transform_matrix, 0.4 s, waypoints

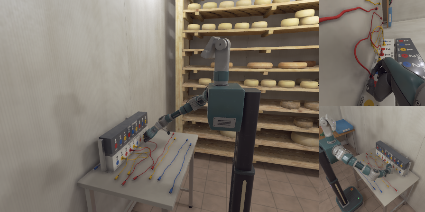R 602 -344 34, 69 -7 -72, 10 99 0, 3, tips 18 34 106, 19 57 108, 7 45 64, -10 42 58, -21 41 52. Base. Camera 121 1009 733, 24 -93 -27, -97 -25 -2
matrix: -0.716 0.103 0.690 0.602 0.076 0.995 -0.069 -0.344 -0.693 0.003 -0.721 0.034; gripper: 0.003; thumb: 0.018 0.034 0.106; index: 0.019 0.057 0.108; middle: 0.007 0.045 0.064; ring: -0.010 0.042 0.058; little: -0.021 0.041 0.052
base: 0.000 0.000 0.000

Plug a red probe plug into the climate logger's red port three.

matrix: -0.716 0.106 0.690 0.604 0.078 0.994 -0.072 -0.344 -0.694 0.002 -0.720 0.034; gripper: 0.000; thumb: 0.018 0.037 0.105; index: 0.019 0.054 0.106; little: -0.021 0.041 0.053
